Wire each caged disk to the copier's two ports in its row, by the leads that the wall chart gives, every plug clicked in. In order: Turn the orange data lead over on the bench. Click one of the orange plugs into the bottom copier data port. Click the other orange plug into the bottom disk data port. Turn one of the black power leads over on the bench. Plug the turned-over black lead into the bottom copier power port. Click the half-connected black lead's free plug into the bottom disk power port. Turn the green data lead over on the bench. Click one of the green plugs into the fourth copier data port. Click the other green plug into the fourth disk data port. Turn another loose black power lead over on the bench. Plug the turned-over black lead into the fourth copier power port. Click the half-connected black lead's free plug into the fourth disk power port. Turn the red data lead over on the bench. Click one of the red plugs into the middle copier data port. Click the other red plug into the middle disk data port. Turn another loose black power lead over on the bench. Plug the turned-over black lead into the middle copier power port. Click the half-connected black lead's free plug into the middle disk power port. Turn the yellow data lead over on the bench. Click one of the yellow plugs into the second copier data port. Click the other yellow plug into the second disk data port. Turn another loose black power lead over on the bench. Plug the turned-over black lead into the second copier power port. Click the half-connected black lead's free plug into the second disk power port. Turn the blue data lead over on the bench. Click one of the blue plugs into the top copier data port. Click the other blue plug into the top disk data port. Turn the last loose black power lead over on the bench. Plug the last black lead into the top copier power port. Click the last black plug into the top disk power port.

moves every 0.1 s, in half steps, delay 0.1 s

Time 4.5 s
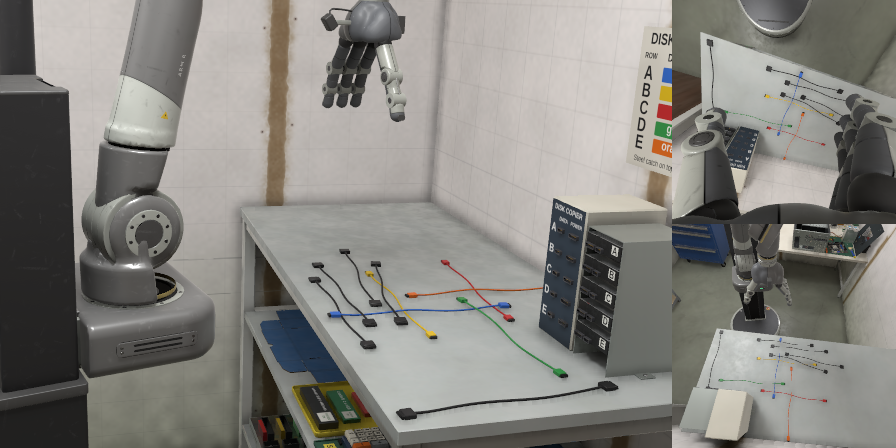C515 R516543626500600500449500586152t500408676i530590678m500590678r470590678e444486559

hold
Ri500503499r500503499
Ri500513494r500513494
Ri500520490r500520490
Ri500528483r500528483
Ri500521485r500521485
Ri500511491r500511491
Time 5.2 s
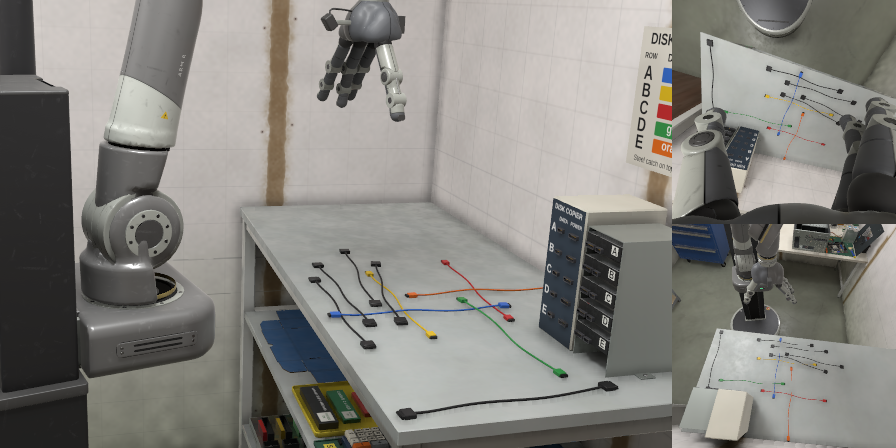C515 R516543626500600500449500586152t500407676i530619662m500590678r470619662e444486559

Ri500505496r500505496
hold
Rt500501500i500507494m500499500r500507494
R500498500t500509500m500491500
R500494500t500512500m500488500
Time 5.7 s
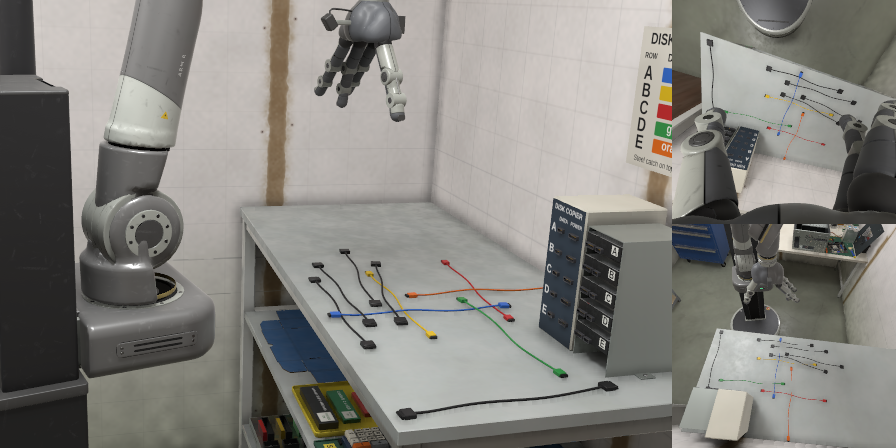C515 R516543626500600500450500586152t500410676i530624658m500587679r470624658e444486559

R500494500t500511499m500489499
Rt500509499m500490499
Rt500507500m500489500
Rt500507500m500488500
Rt500507500m500488500
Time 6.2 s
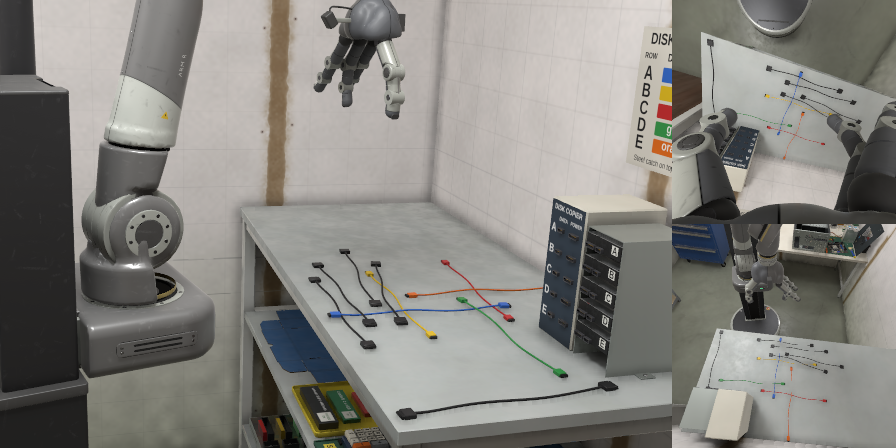C515 R516542626500600500449500586120t500425676i530625657m500568678r470625657e444486559

Rt500507500m500488500
Rt500508500m500488500 B500500503
Rt500508499m500488500 B500500510
Rt500509499m500488497 B500500519
Rt500509500m500488492 B500500528
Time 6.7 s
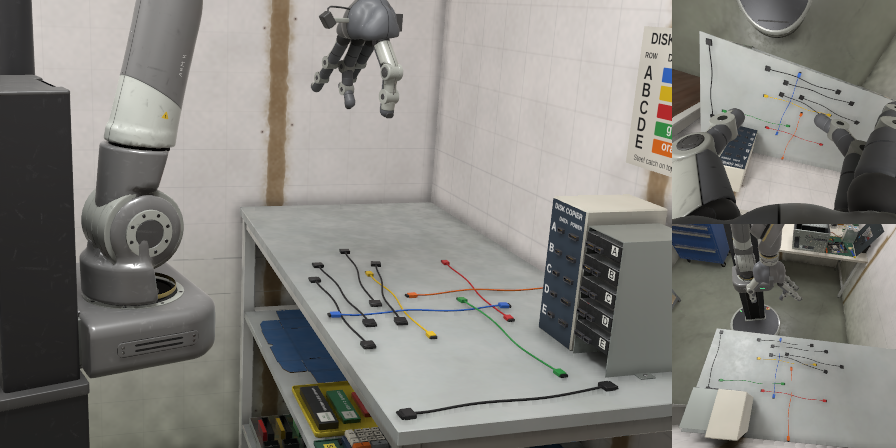C515 R513542629500600500447500585090t500436676i530625657m500549677r470625657e444486560

R498498501t500509500m500487486 B500500536
Rt500510500m500488485 B500500543
R498500501t500510500m500489490 B500500550
Rt500510497m500490496 B500500557
R498500501t500512490m500489499 B500500563
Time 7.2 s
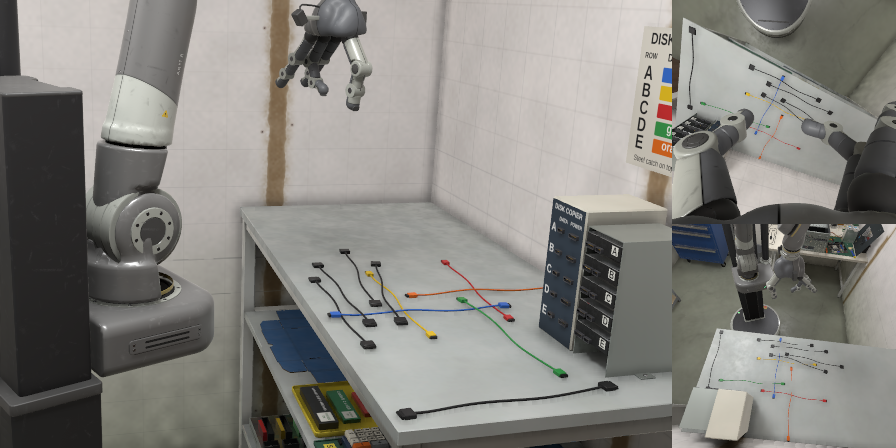C515 R496542645500600500433500574057t500449675i530625657m500530660r470625657e440486565

Rt500512486m500495500 B500500567
Rt500513485m500495500 B500500571
Rt500511490m500497500 B500500575
Rt500508495m500497500 B500500578
Rt500506499 B500500580
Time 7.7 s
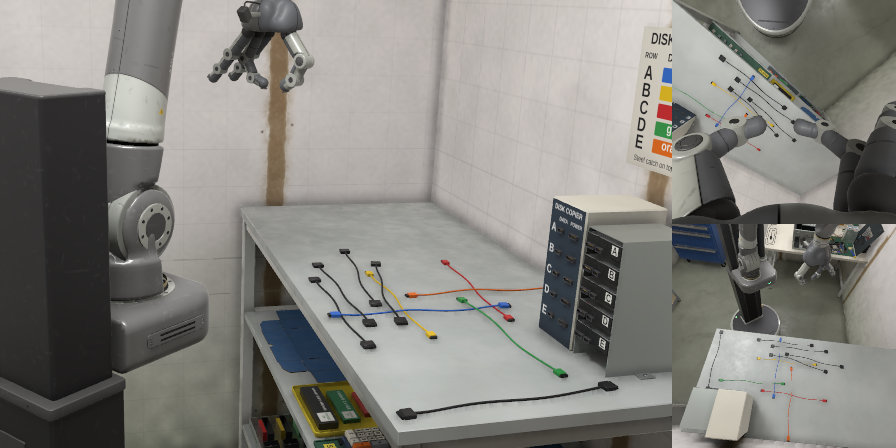C515 R463542663500600500415500553030t500468657i530625657m500521660r470625657e431486570

Rt500505501 B500500580
R500500500t500507501 B500500581
B500500580
Rt500501500m500499500 B500500578
Rt500502498i500498502m500493497r500498502 B500500575
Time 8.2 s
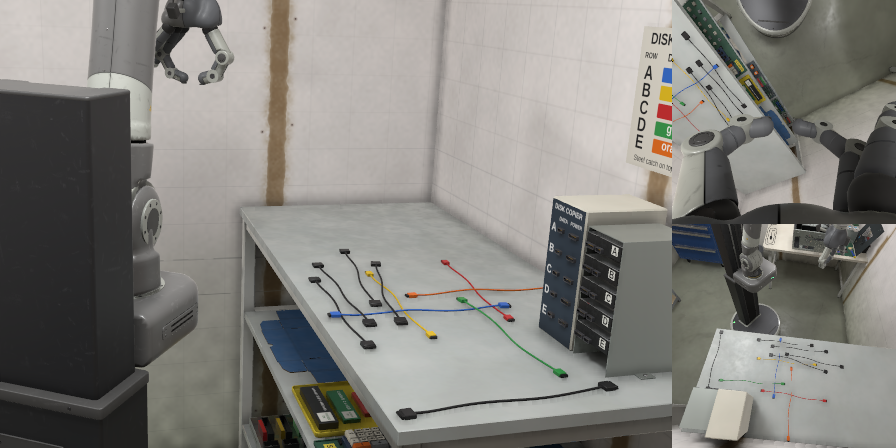C515 R423542672500600500403500524022t500475658i530625657m500521660r470625657e421486574

Rt500500499i500499500m500499500r500499500 B500500572
Rt500504498i500498502m500495497r500498502 B500500567
Rt500501501i500502498m500504501r500502498 B500500562
Rt500501501m500503501 B500500556
B500500550
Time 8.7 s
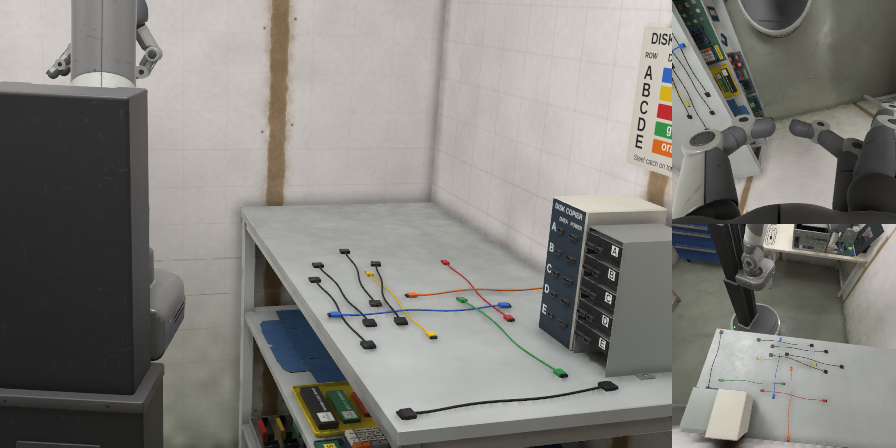C515 R389542669500600500400500499019t500477657i530622659m500519659r470622659e412486574

B500500543
R503500501 B500500535
B500500526
B500500518
B500500510
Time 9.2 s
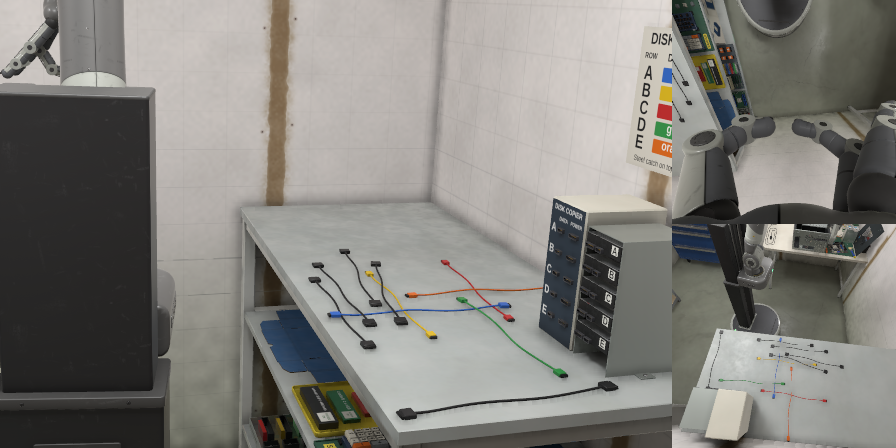C515 R374542665500600500401500487020t500477658i530622659m500520660r470622659e408486573

R503500501 B501500504
B507500500
B515500499
B523500499
B530500500
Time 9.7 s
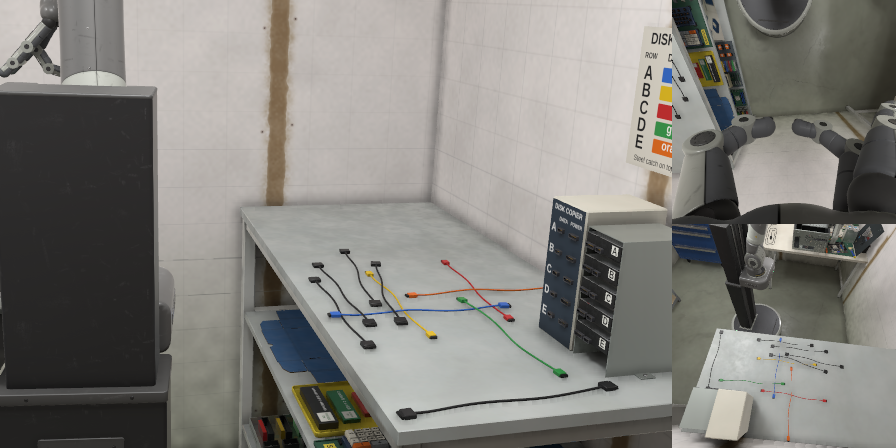C515 R373542669500600500401500486020t500477658i530622659m500520660r470622659e407486576

R500500500 B537500500
B544500500
B551500500
B556500500
B560500500
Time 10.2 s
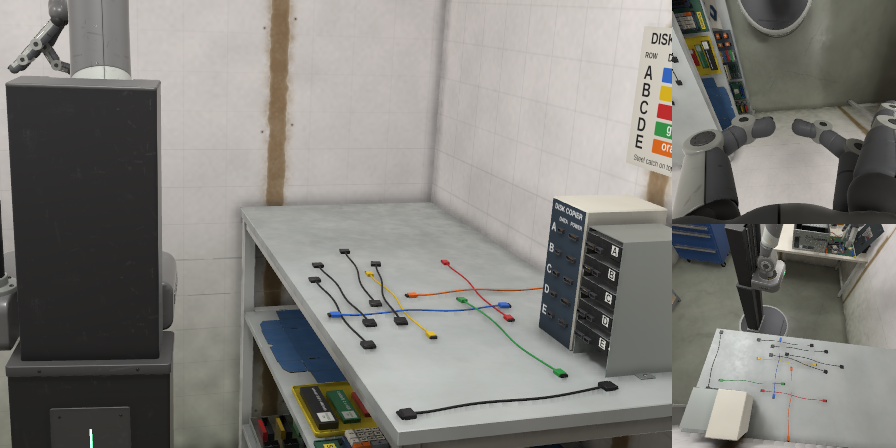C515 R369542696500600500401500486020t500477658i530622659m500520660r470622659e404486605

B564500500
B567500500
B568500500
B569500500
B569500500
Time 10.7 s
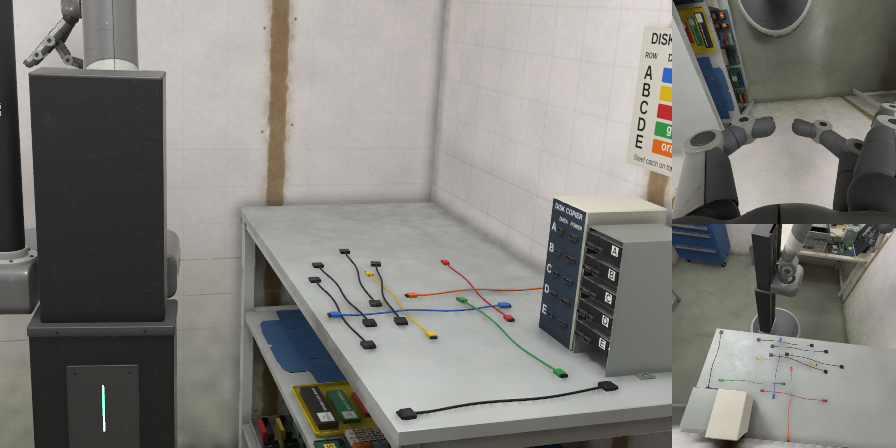C515 R364542733500600500401500486020t500477658i530622659m500520660r470622659e398486641

B568500500
B566500500
B563500500
B559500500
B555500500
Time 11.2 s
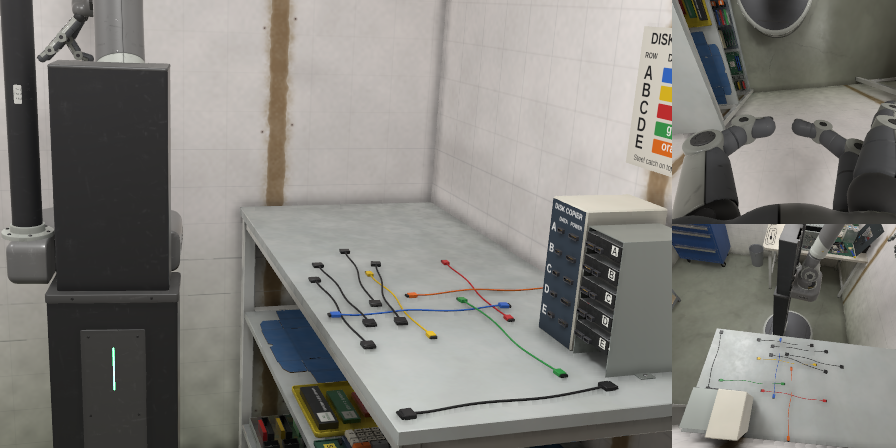C515 R359542768500600500401500486020t500477658i530622659m500520660r470622659e393486677

B549500501
B543500501
B536500500
B528500500
B520500500
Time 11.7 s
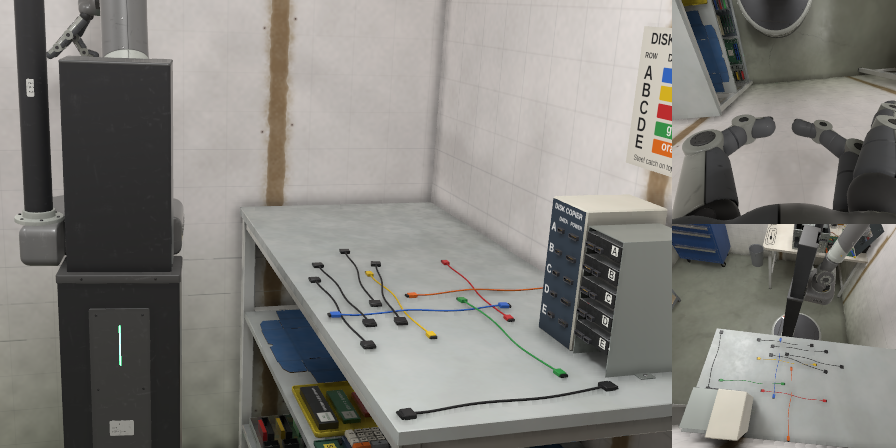C515 R355542791500600500401500486020t500477658i530622659m500520660r470622659e390486699

B513500500
hold
B501500497
B500500491
B500500484
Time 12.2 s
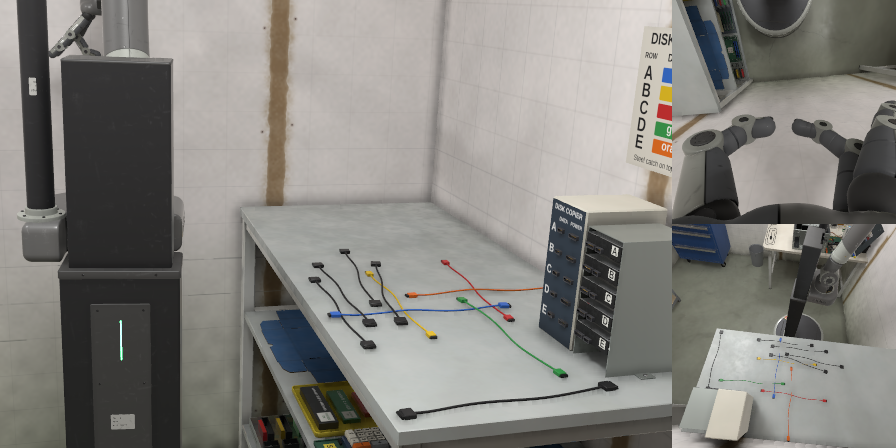C515 R356542794500600500401500487020t500477658i530622659m500520660r470622659e390486702

B500500478
B500500472
R502498499 B500500467
R503500501 B500500461
R503500501 B500500456
